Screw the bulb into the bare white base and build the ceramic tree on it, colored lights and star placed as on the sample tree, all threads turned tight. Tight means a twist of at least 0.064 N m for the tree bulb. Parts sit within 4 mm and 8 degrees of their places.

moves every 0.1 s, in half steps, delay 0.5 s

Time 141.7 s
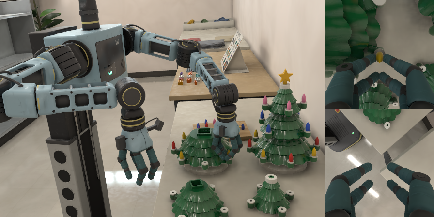C520 R476610437500600500566500425026t519479631i519521631m481521631r481479631e401548424 L544639507500600500587500450009t518513631i519487631m481493629r481506629e520561576

L505420559m500497501r500503501
L509416587m500498501
L515430615500496500500e529452617
L516450633r500501500e520460629
L517472646500496503500m500499500e508472634
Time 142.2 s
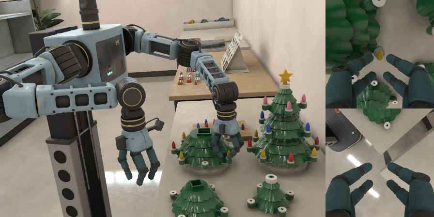C520 R476611437500600500566500425026t519479631i519521631m481521631r481479631e400548424 L544636507500600500587500450022t518519631i519481631m481485630r481515630e521560577

L516492651e496482633
L517512649503496502500
L517528646502496501500
L517540646502496501500
L515548645502496501500
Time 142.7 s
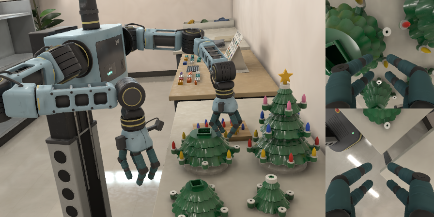C520 R476610437500600500566500425026t519479631i519521631m481521631r481479631e400548424 L546623523501600499588498452022t518519631i519481631m481482631r481518631e527551597

L516550643502496501500
L516552643502496501500
L517550642
L516550641500496500500
L516550641
